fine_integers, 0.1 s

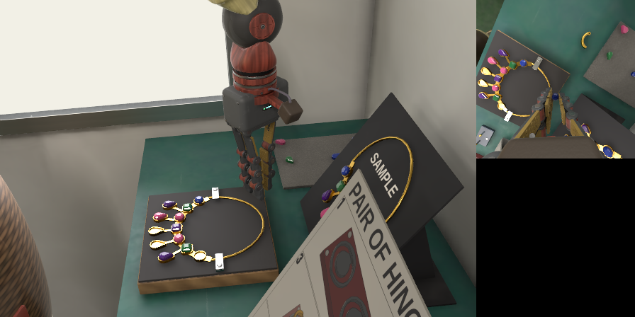R 477 318 80, 0 0 -100, 58 81 0, 14. Camera 660 -314 567, -27 79 -55, 96 29 -6
47697,31765,8003,-9579,-29912,-52,1386

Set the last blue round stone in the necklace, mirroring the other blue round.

45389,26251,8035,-7202,-30562,-34,1099
